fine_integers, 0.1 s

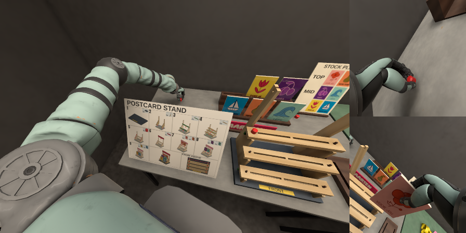R 450 -329 421, 16 5 -99, 95 25 17, 3, tips 13 31 105, 21 46 106, 6 47 106. L 653 307 43, -1 0 -100, -99 10 1, 10, tips 13 -29 104, 20 -52 105, 6 -51 105. Base. Head 28 44. Camera 125 38 574, 55 34 -77, 47 -88 -6
45036,-32924,42065,18514,24055,2053,309,1313,3058,10484,2062,4584,10597,586,4670,10555,65301,30716,4323,21005,-23333,-82,1018,1288,-2877,10426,1988,-5224,10531,564,-5086,10520,0,0,0,4889,7722

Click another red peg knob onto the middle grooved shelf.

45060,-32918,42070,18511,24054,2038,0,1357,3488,10373,2004,4353,10522,567,4489,10482,65277,30620,5570,20977,-23331,-97,0,1381,-3875,10134,1893,-4753,10370,537,-4666,10330,5,3,-1,4874,7721
